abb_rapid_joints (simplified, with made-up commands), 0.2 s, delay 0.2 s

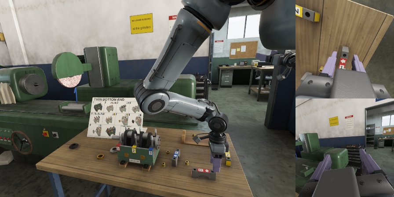R joints 20 54 -64 125 55 -19 23, 535 -207 1333, 97 16 19, 14 -98 10, 80. L joints 14 37 -66 98 -57 -57 20, 236 155 876, -1 1 -100, -98 18 1, 44. Torso joints 676. Base. Camera -355 419 1370, 96 3 -28, 2 -100 -5
T_ROB_R: MoveAbsJ [19.9,54.1,-63.5,124.7,55.3,-18.8,22.7], v10, fine, tool0;
T_ROB_R: g_MoveTo 79.9;
T_ROB_L: MoveAbsJ [14.3,36.6,-66.2,98.4,-57.1,-56.5,19.8], v10, fine, tool0;
T_ROB_L: g_MoveTo 43.9;
Set_torso [676.4];
Set_base [0.0,0.0,0.0];

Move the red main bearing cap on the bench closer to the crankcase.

T_ROB_R: MoveAbsJ [19.9,54.1,-63.5,124.8,55.2,-18.7,22.8], v10, fine, tool0;
T_ROB_L: MoveAbsJ [14.6,36.2,-67.4,97.2,-55.0,-56.2,17.4], v30, fine, tool0;
Set_base [0.0,-0.2,0.0];
